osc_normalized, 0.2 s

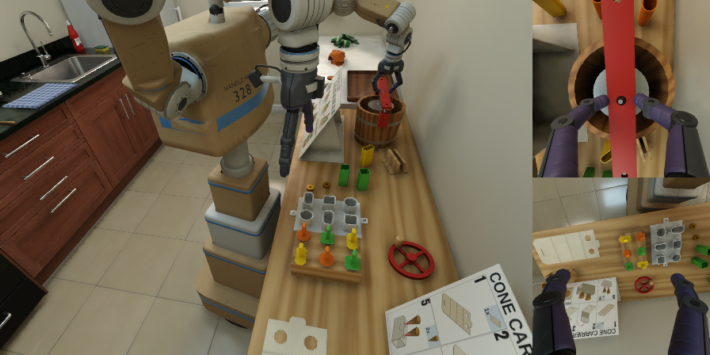R 342 -299 453, 0 0 -100, 0 100 0, 126, tips 0 -74 146, 0 74 147. L 458 501 235, -5 25 -97, 98 19 0, 29, tips 0 24 145, 0 -22 145. Base. Camera 480 -727 760, -34 68 -65, 92 39 -6

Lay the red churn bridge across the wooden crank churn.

[0.000, 0.000, 0.000, 0.000, 0.000, 0.000, -1.00, 0.000, 0.000, 0.000, 0.000, 0.000, 0.000, 0.001, -0.003, -0.074, 0.000, 0.000, 0.000, 0.77, 0.000, 0.000, 0.000, 0.000, 0.000, 0.000, 0.000, 0.000, 0.000]
